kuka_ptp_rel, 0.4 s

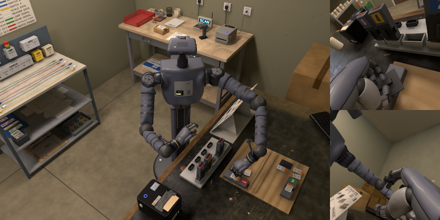R joints 44 8 -27 75 131 -93 -58, 445 25 1180, -58 71 -40, -11 41 90, 47, tips 15 16 125, 24 78 126, 6 78 126, -10 40 66, -21 39 60. L joints 75 47 -98 62 130 -60 -80, 579 287 922, -5 -1 -100, -19 98 0, 3, tips 18 -33 106, 18 -58 108, 7 -45 63, -10 -43 56, -22 -42 51. Torso joints 791. Base. Camera 1597 -163 2362, -75 2 -66, 6 100 -4

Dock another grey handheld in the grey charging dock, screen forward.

R: PTP_REL {A1 0.11, A2 0.00, A3 0.03, A4 0.13, A5 0.04, A6 0.10, A7 0.21}
R: GRIP(46.7)
L: PTP_REL {A1 4.61, A2 -0.84, A3 -6.71, A4 4.13, A5 -3.88, A6 17.98, A7 26.65}
L: GRIP(0.2)
SET_torso({t1 -1.6})
